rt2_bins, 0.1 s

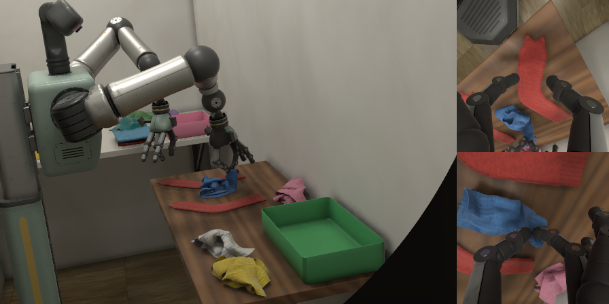R 538 20 74, 14 3 -99, 93 35 14, 0, tips 0 -11 143, 23 78 145, 0 7 144, -23 78 145. L 367 190 108, 0 -1 -100, 72 69 0, 36, tips 0 28 145, 23 -102 129, 0 -26 147, -23 -103 129. Base. Camera -3 -1859 686, 27 92 -27, 95 -30 -9

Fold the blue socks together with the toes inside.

0 125 127 129 128 126 129 255 128 128 128 128 128 128 128 128 128 128 128 128 128 128 128 128 128 128 183 128 128 128 128 128 128 128 128 128 128 128 128 128 128 128
